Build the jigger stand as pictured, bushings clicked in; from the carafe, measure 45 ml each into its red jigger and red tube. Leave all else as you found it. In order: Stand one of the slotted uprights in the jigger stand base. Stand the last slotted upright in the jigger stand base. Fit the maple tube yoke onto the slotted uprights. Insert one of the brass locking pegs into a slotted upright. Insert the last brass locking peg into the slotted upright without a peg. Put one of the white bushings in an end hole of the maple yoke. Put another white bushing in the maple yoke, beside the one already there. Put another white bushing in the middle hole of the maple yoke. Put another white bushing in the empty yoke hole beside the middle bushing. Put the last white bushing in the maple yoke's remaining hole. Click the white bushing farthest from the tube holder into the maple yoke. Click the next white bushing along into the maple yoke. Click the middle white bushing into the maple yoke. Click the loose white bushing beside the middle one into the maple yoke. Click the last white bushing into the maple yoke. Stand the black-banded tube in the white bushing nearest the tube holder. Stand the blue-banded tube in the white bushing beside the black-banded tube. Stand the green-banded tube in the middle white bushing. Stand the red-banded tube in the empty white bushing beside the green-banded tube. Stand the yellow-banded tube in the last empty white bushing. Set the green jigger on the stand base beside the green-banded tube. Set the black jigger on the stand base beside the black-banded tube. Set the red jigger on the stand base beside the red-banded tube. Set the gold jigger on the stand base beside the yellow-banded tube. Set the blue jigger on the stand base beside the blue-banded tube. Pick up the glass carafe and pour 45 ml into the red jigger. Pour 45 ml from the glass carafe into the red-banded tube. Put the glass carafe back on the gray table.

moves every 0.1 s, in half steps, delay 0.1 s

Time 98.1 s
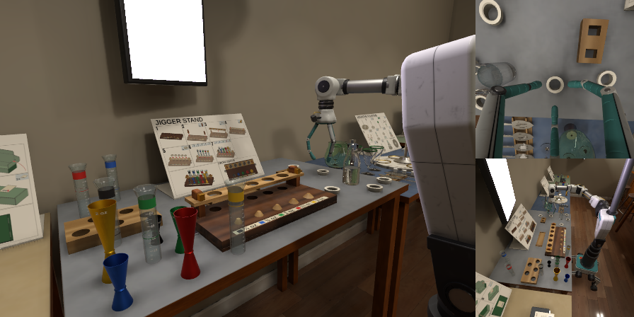C512 R588559510500600500485500599064t500462700i533519700m467519700e662488460

hold
hold
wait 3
R497506497
R497516497
R498536494
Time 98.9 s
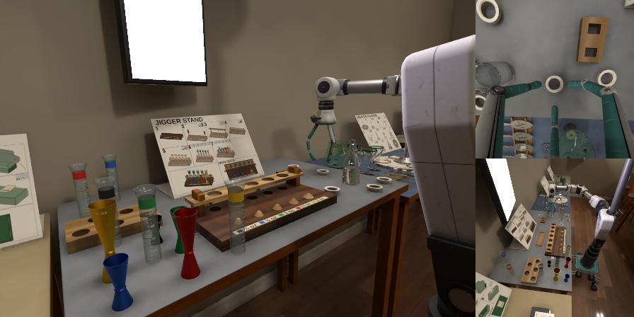C512 R587560510500600500484500599064t500462700i533519700m467519700e662489460

R498548494
R498554494
R498552494
R496538495
R499522496
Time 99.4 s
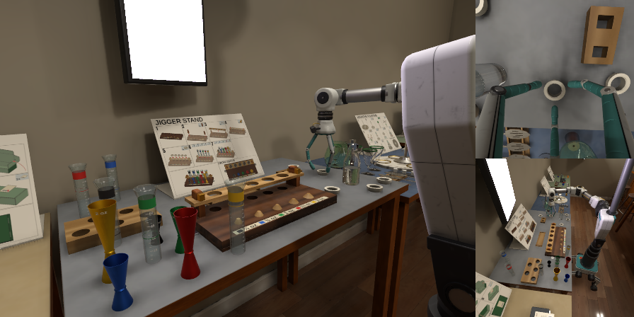C512 R587571510500600500485500599064t500462700i533519700m467519700e662493460

R499508498500500500500
hold
hold
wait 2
Rt500506500i495497500m505497500
Rt500512500i490494500m510494500
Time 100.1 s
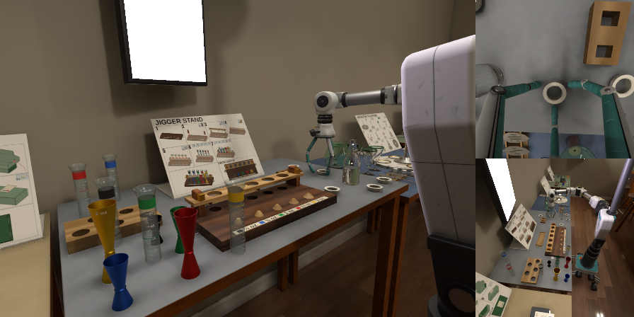C512 R587572510500600500485500599064t500462700i533519700m467519700e662494460

Rt500512500i489494500m510494500
Rt500506498i492496498m508495498
Rt500512496i484491495m517491495
Rt500520494i475485491m526485491
R499490496t500521494i474484491m527485490
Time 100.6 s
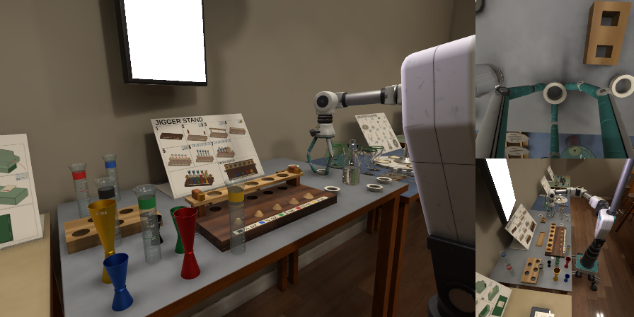C512 R587572510500600500485500599044t500472699i525515699m475514700e662494460

R499482496
R492466494
R481452487t500519495
R460444474e477474507
R435444458
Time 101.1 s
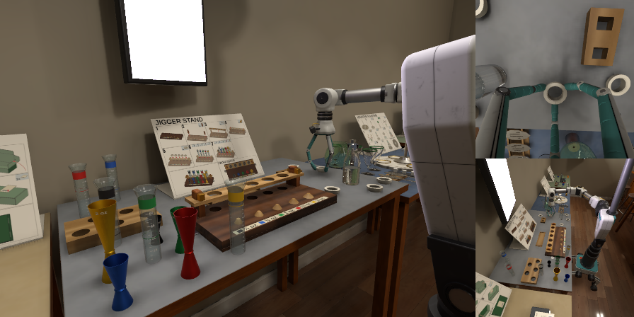C512 R585567509500600500485500599043t500473698i525515699m476514699e660491461

R410452443
R387462431
R373468424
R366470419
R367472416e401482513
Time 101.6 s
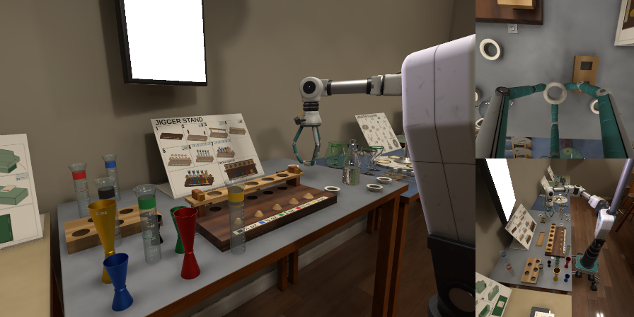C512 R563558496500600500485500599043t500473698i525515699m476514699e644487465

R368474415
R369474417
R371476415
R373478411
R379480403
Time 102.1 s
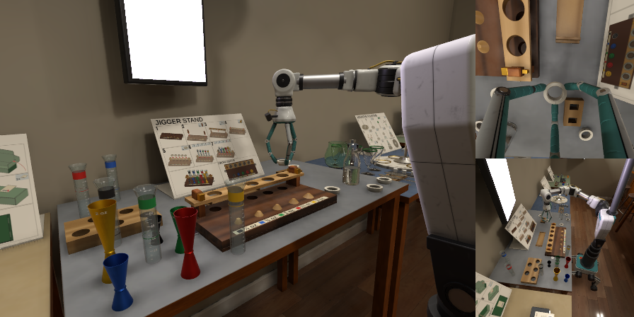C512 R535553478500600500485500599043t500473698i525515699m476514699e620483465

R387484394
R398490385e404492479
R404494377e407488474
R408496373
R409496370
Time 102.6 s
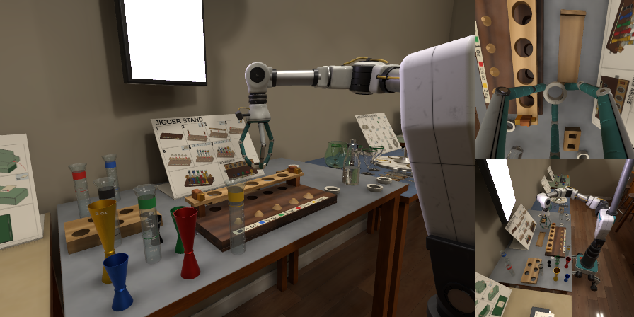C512 R511551454500600500485500599043t500473698i525515699m476514699e597480460

R409498370
R409500370
R409500370
R415500378
R425502393
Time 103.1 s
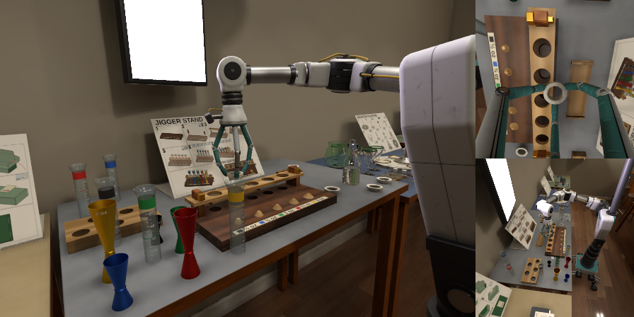C512 R491551426500600500485500599043t500473698i525515699m476514699e574480448

R442504416
R461508441
R479508466
R491508484
R498506494
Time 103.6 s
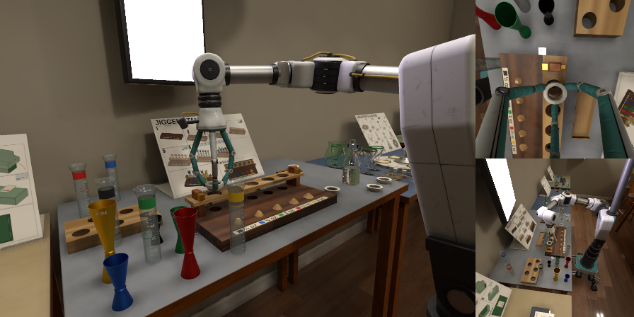C512 R480552411500600500485500599043t500473698i525515699m476514699e565481441

hold
hold
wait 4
Rt500518495i473484490
hold
hold
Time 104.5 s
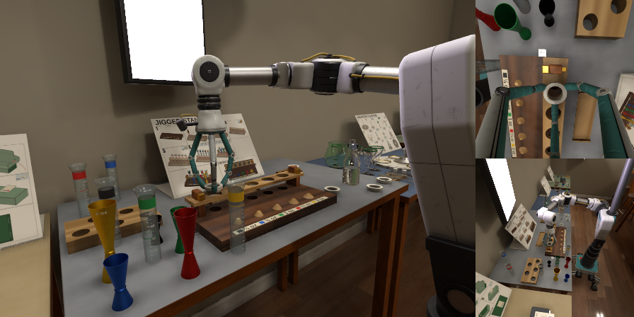C512 R480553411500600500485500599043t500473698i525515699m476514699e565481441

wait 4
R502502499
R503504497
R503510497
R503512497
R502512496
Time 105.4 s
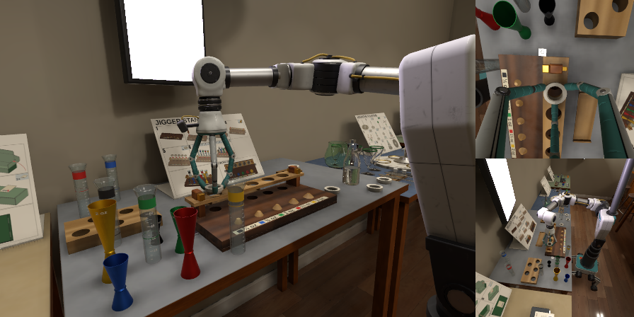C512 R481555411500600500485500599043t500473698i525515699m476514699e565482441

hold
R500504497
hold
hold
hold
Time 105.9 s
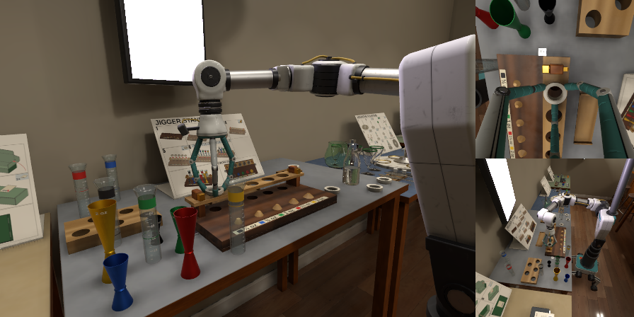C512 R481556411500600500485500599043t500473698i525515699m476514699e565483441

Rt500513497i480488493m520489493
Rt500505499i493496498m507496498
Rt500499500i501500500m499500500
Rt500499500i501501500m499501500
Rt500498500i501501500m499501500
R500498497t500498500i501501500m498501500
Rt500494500i504503500m495503500
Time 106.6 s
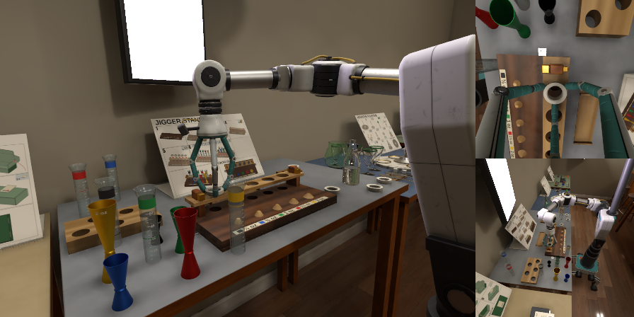C512 R481556411500600500485500599049t500469699i527516699m474515699e565483442

Rt500493500i506503500m492504500
Rm494503500
hold
R500496497t500499500
R500488497t500499501
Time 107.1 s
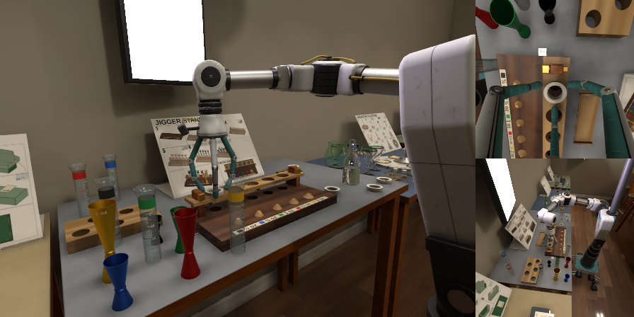C512 R481556411500600500485500599063t500463699i533519699m466519699e565483441

R502478499
R506460500
R517448504
R539446515
R564454527
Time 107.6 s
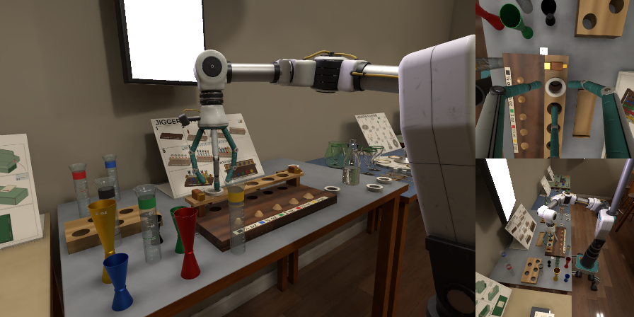C512 R484548412500600500484500599064t500462700i533519699m466519699e568478443

R593472542
R616488551e609490567
R632500556e623496569
R637506557
R637506557
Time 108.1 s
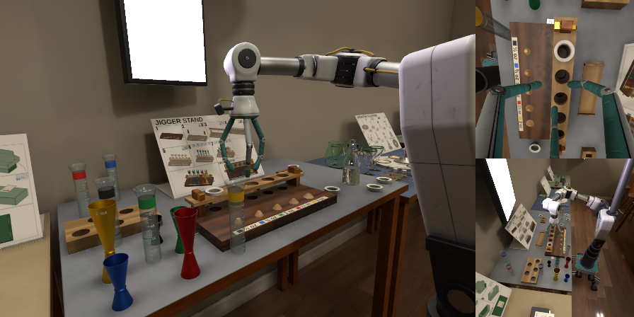C512 R508545423499600500485500599064t500462700i533519699m466519699e592476457

R636508558
R636508558
R636508558
R636506558e648514517
R636506558e649512505
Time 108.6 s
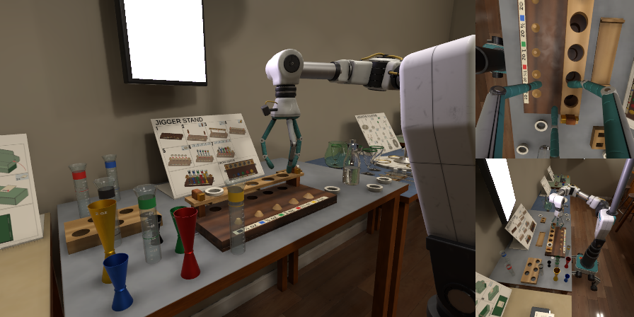C512 R538547437499600500484500599064t500462700i533519699m466519699e623479465

R634506557e651516496
R634508557e653522486
R630514555e645526477
R621522550e634528470
R599532540
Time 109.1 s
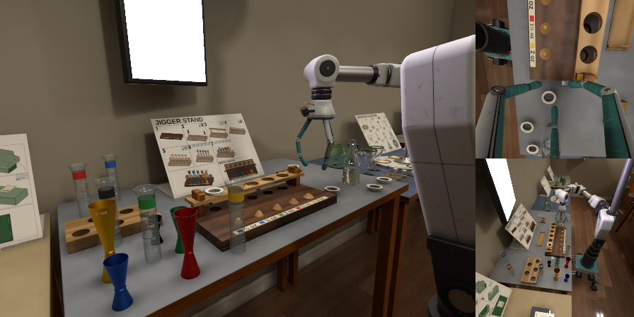C512 R568550450499600500485500599064t500462700i533519699m466519699e656484461

R574540529
R544540518
R521534509
R506520500
hold
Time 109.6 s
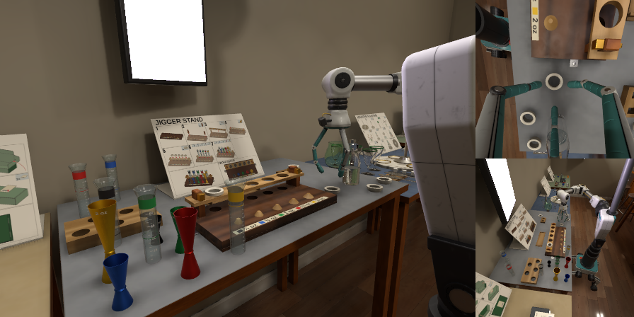C512 R578558455500600500484500599064t500462700i533519699m466519699e667488458

hold
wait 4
R497504497
R496512495
R495524491
R494536490
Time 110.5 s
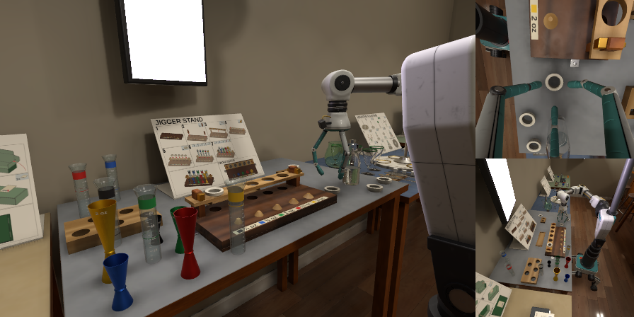C512 R578560454500600500485500599064t500462700i533519699m466519699e666489458

R492544488
R492548491
R494544492
R496534495
R499522496
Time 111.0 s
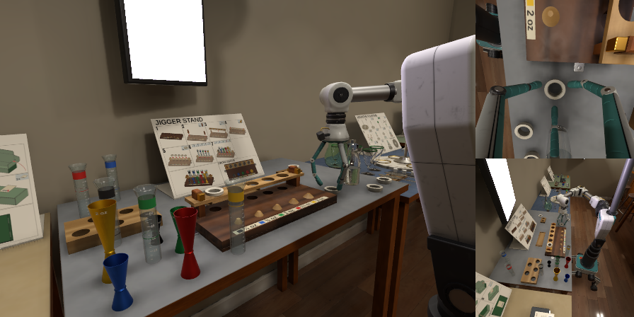C512 R576570453500600500485500599064t500462700i533519699m466519699e665494459

R499512496
hold
hold
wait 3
Rt500506500i495497500m505498500
Rt500512500i491495500m510495500
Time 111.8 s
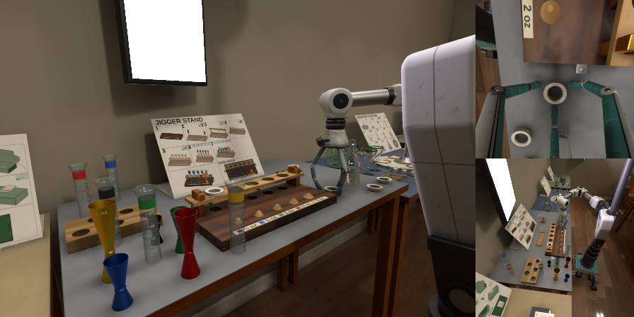C512 R576573453500600500485500599064t500462700i533519699m466519699e665494459

Rt500511500i490494500m510494500
Rt500504499i496498499m504497499
Rt500510497i488493497m512493497
Rt500518495i478487493m521488493
Rt500521494i474485491m526485491
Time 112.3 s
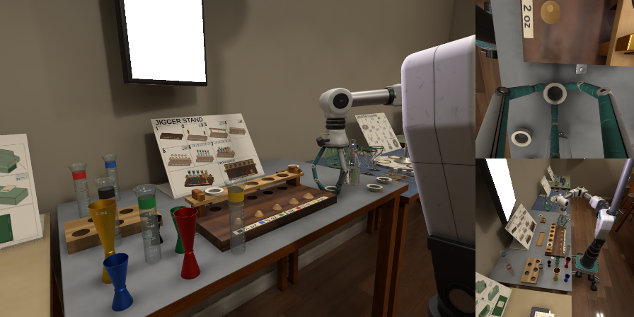C512 R576573453500600500485500599044t500473699i525514699m475515699e665494459

hold
R499492498e506492498
R499482498i475484491
R494466492t500518495
R484452484
